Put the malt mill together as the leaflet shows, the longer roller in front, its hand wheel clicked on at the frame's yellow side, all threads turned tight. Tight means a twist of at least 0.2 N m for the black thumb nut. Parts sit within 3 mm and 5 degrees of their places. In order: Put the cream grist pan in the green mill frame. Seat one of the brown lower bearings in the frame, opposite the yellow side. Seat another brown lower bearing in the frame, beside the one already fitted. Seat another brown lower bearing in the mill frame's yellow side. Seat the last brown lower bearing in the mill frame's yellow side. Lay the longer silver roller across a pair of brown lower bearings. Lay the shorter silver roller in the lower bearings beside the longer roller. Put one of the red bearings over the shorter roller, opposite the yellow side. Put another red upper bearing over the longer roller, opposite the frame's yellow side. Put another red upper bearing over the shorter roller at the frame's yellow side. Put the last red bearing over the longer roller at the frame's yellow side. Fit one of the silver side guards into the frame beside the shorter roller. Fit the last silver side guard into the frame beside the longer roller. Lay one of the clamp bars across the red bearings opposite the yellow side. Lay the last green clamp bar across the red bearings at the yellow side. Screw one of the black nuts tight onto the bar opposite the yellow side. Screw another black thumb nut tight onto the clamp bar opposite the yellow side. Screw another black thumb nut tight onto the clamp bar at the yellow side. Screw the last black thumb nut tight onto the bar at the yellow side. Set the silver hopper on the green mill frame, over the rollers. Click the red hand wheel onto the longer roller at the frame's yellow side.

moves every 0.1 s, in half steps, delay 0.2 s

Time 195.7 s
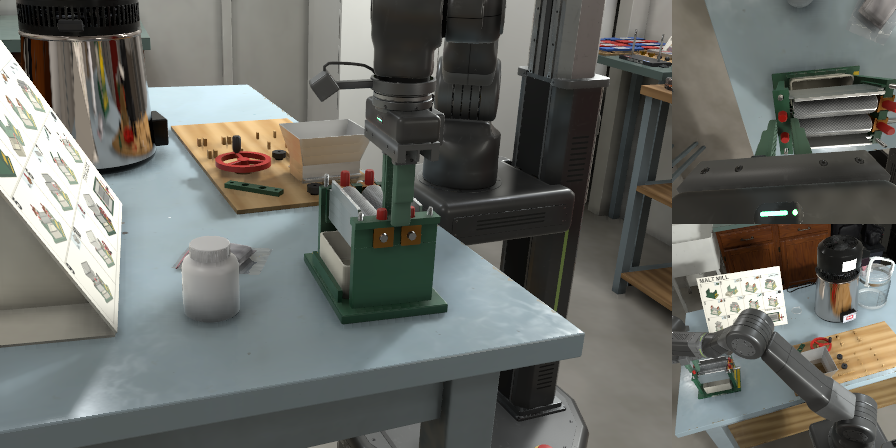C521 R518577453501600500473500596025e550490536

R499488503
R499474503
R498454505
R495434512
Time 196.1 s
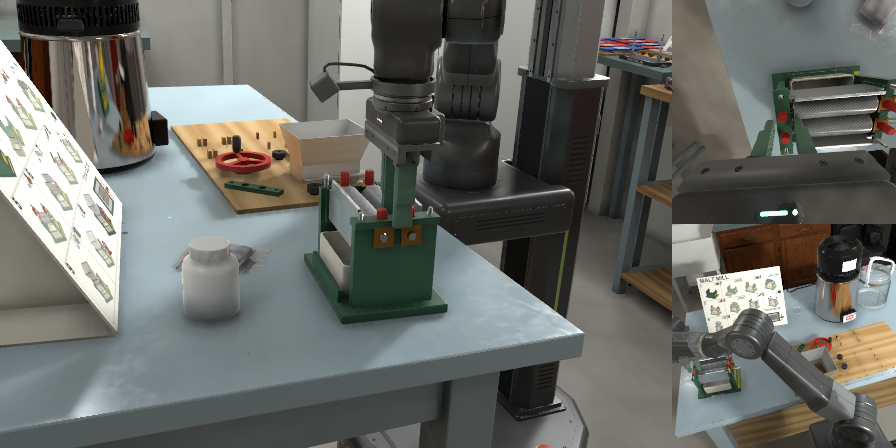C521 R518577453501600500473500596027e550490536

R486438533500504500507
R469468568500510500500
R456498593500514500500
R451510601500516500500
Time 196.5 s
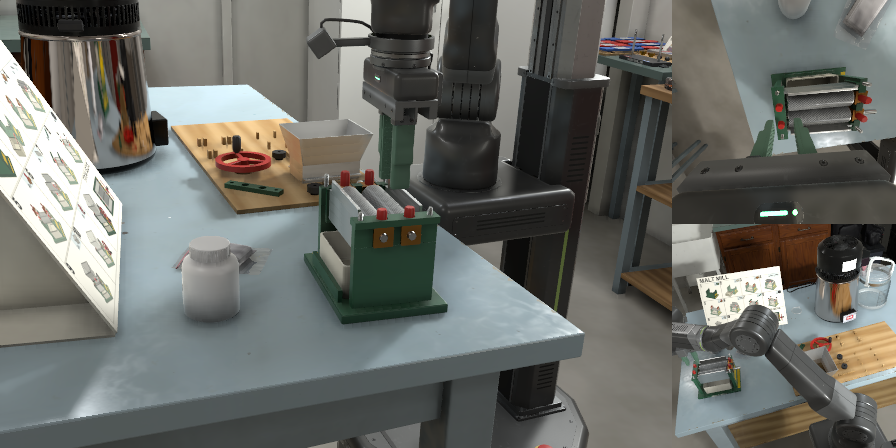C521 R517565456501600500474500597027e550486541

R453514600500516500500
R453516600500518500500
R453518600501518502500
R452518598501518502500
